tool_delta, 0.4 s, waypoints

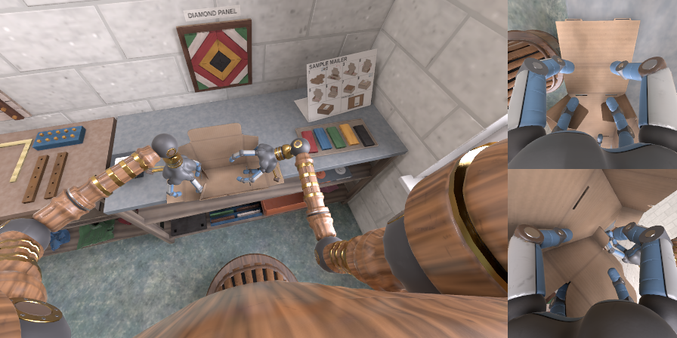R -63 804 490, -90 43 -5, -43 -90 -3, 105, tips 0 -61 178, 63 0 179, 0 64 179, -64 0 179. L -295 826 412, -1 100 1, -82 -1 57, 94, tips 0 57 179, 57 0 179, 0 -57 179, -57 1 179. Base. Camera 1694, 0 86 51, 100 0 0

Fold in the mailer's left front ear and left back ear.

R499491505494502498526t500475501i500500500m500500500r504499500 L523519500500500500501t500500501i500500500m500500500r499499500
